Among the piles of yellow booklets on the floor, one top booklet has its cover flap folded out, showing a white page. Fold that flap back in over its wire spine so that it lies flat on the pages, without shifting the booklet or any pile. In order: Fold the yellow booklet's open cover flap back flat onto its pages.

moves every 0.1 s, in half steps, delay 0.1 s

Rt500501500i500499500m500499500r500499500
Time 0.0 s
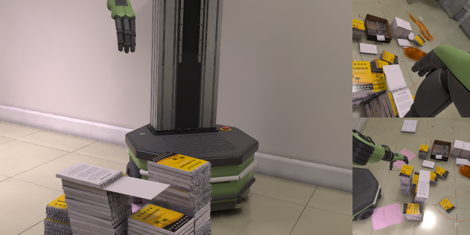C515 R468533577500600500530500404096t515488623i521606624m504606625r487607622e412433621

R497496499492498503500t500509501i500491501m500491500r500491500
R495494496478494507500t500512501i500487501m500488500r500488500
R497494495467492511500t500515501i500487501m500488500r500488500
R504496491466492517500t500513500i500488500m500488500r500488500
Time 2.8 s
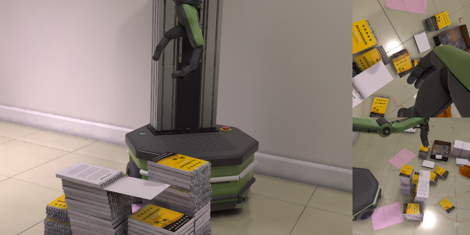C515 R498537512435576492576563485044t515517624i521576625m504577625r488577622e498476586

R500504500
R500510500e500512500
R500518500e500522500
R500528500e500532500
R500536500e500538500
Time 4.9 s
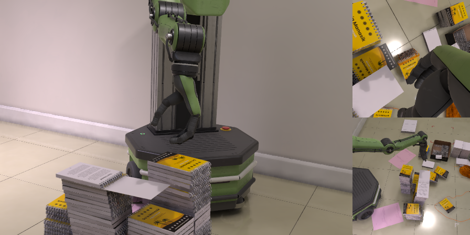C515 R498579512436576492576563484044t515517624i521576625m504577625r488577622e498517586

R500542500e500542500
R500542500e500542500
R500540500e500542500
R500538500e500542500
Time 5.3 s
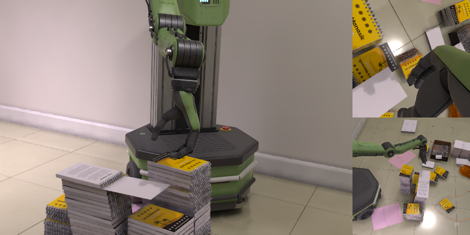C515 R498587512436576492576563484044t515517624i521576625m504577625r488577622e498526586

R500540500e500542500
R500542500e500542500
R500542500e500542500
R500540500e500542500
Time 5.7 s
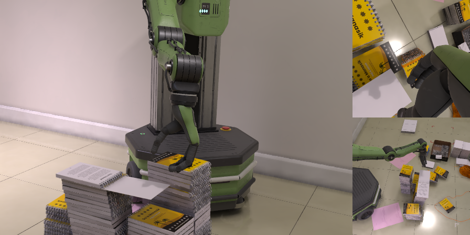C515 R498597512436576492576563484044t515517624i521576625m504577625r488577622e498534586

R502534499e500544500
R502526499e500542500
R500516500e500528500
R500508500
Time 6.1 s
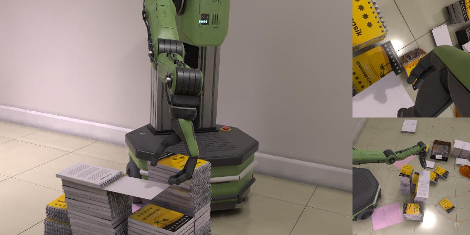C515 R498602512436576492576563484044t515517624i521576625m504577625r488577622e498542586

hold
hold
hold
R506516501497498499500
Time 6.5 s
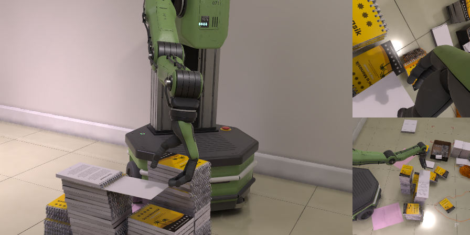C515 R498603511436576492576563484044t515517624i521576625m504577625r488577622e498542586

R507532500497496499500
R504544502497496499500
R500544504497496499500
R492542510
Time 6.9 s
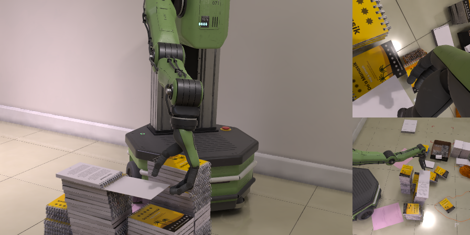C515 R499610512436576489577562485044t515517624i521576625m504577625r488577622e498544587

R484532512501498502500
R473520514505500504500
R471506514503504505500
R470494512498508504500
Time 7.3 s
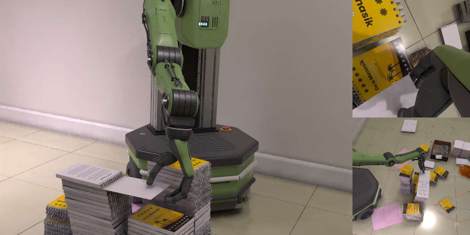C515 R494615515434575491575565485044t515517624i521576625m504577625r488577622e496547588

R473484510488510503500
R480470505478510499500
R487462506471508499500
R488458507466504498500
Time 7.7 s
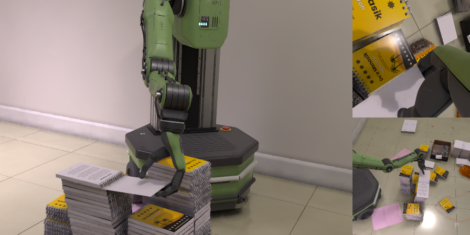C515 R491609516433573485574562472044t515517624i521576625m504577625r488577622e491559597

R485460510463504497500
R480462513463504497500
R473464514463502497500
R473468517463502497500
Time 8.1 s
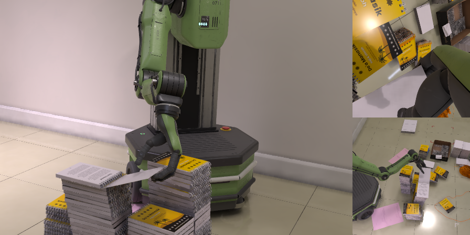C515 R486600518434567465574549454044t515517624i521576625m504577625r488577622e483569610

R471472518462502496500
R469476519462502496500
R465478519462500496500
R465480519464500494500
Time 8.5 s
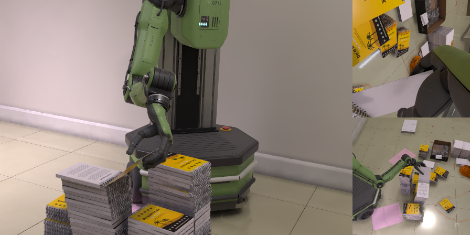C515 R480595521436557448575531442044t515517624i521576625m504577625r488577622e472576623

R463482521464498492500
R460484523465498489500
R455486526465496486500
R449488527468492482500
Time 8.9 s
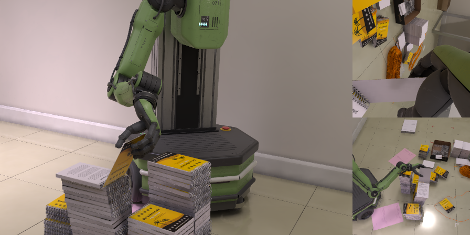C515 R473592525441549436578512438044t515517624i521576625m504577625r488577622e455576636

R444490528471486480500
R439494531478482476500
R438496529489478474500
R438500529499474475500
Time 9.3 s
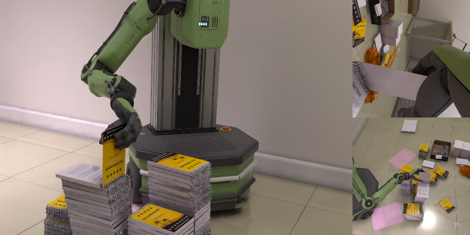C515 R461590531458546422585490448044t515517624i521576625m504577625r488577622e430561646

R440506525507474474500
R445516522511476472500
R451524519510480470500
R453534520508484467500
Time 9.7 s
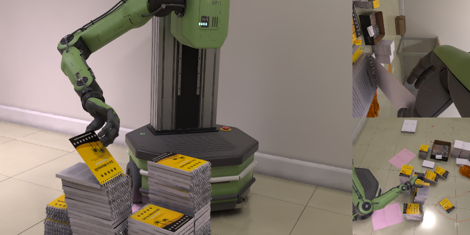C515 R450594536485558420589473463044t515517624i521576625m504577625r488577622e415543646

R456540520502488466500
R462542519497494464500
R467540516494498464500
R469532515493498466500
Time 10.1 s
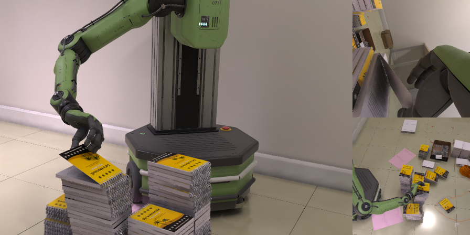C515 R442603540503558418580450468044t515517624i521576625m504577625r488577622e419548648

R469520515492498472500
R471510514493496478500
R472504512495496484500
R474500511495496489500
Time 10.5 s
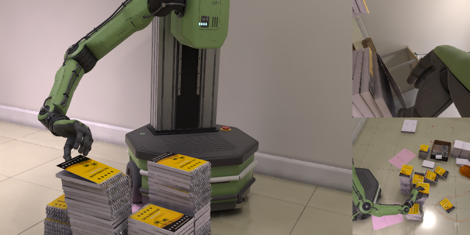C515 R437605543514553416573437472044t515517624i521576625m504577625r488577622e422553647

R476496510496496490500
R485496507
hold
hold
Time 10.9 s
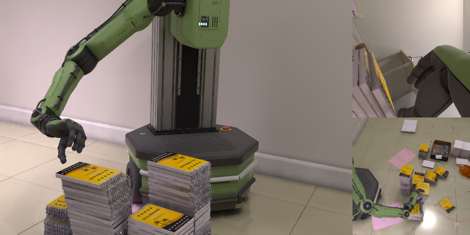C515 R434604544517551416571434474044t515517624i521576625m504577625r488577622e423554646

hold
R494484499499496498500t500491500i500509500m500508500r500509500
R490464499499490498500t500483500i500517500m500517500r500517500
R488442500498482497500t500477500i500523500m500523500r500519500
R488430503500478496500t500479499i500520499m500521500r500518500
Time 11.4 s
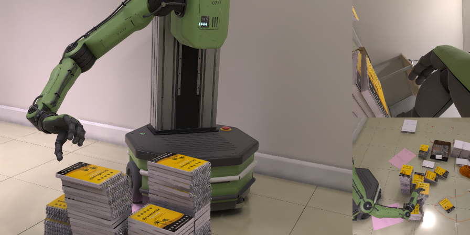C515 R433597544523550417571433480077t515501625i521593626m504593626r487593622e420549644

R486424504500476496500
R487428506501476497500i500505499r500509499
R493442507501480497500
R496458505502486499500t500499500
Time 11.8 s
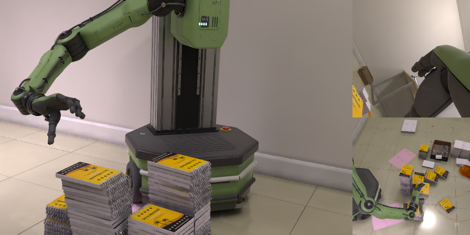C515 R431583545538550422572431491096t515488623i521605624m504606626r487606621e415540641

R498478504502492499500
hold
hold
hold
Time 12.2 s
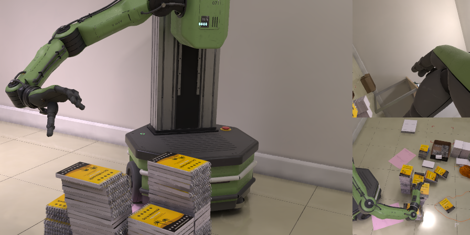C515 R431580546541550424572431493096t515488623i521605624m504606626r487607621e414538640

hold
hold
hold
hold
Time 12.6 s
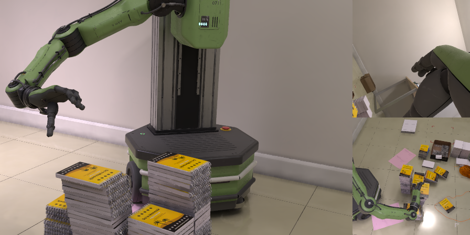C515 R431580546541550424572431493096t515488623i521605624m504606626r487607621e414538640

hold
hold
hold
hold
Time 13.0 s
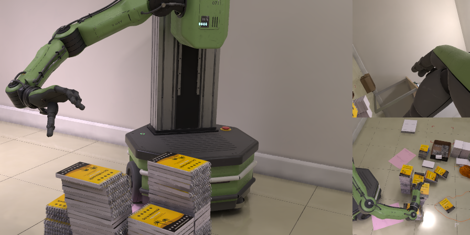C515 R431580546541550424572431493096t515488623i521605624m504606626r487607621e414538640

done
